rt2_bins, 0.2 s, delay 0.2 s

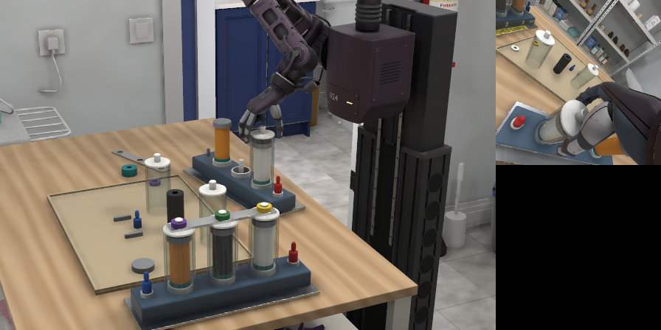R 405 49 170, 0 0 -100, 96 -26 0, 70, tips 13 -2 105, 20 81 106, 5 81 105, -9 35 50, -19 34 45. Base. Camera 1463 1525 847, -52 -76 -38, -83 56 1

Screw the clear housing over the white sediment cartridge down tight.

0 126 129 131 128 128 128 32 128 128 128 128 128 128 128 128 128 128 128 130 128 128 128 128 128 128
